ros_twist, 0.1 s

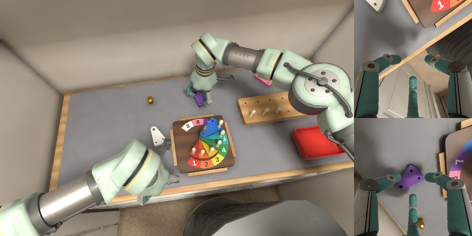R 643 -33 60, 0 0 -100, -54 84 0, 55, tips 0 -36 147, 31 18 146, -31 17 147. L 372 218 124, 0 -1 -100, -28 -96 1, 55, tips 0 35 147, 30 -18 146, -31 -18 146. Base. Camera 284 151 683, 43 -9 -90, -30 -95 -5

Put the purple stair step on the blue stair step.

right_twist: {linear: {x: -0.007, y: 0.003, z: -0.087}, angular: {x: 0.00, y: 0.00, z: 0.00}}
right_gripper: {position: 0.055}
right_thumb: {thumb_x: 0.000, thumb_y: 0.000, thumb_z: 0.000}
right_index: {index_x: 0.000, index_y: 0.000, index_z: 0.000}
right_middle: {middle_x: 0.000, middle_y: 0.000, middle_z: 0.000}
left_twist: {linear: {x: 0.000, y: 0.000, z: 0.000}, angular: {x: 0.00, y: 0.00, z: 0.00}}
left_gripper: {position: 0.055}
left_thumb: {thumb_x: 0.000, thumb_y: 0.000, thumb_z: 0.000}
left_index: {index_x: 0.000, index_y: 0.000, index_z: 0.000}
left_middle: {middle_x: 0.000, middle_y: 0.000, middle_z: 0.000}
cmd_vel: {linear: {x: 0.000, y: 0.000}, angular: {z: 0.00}}
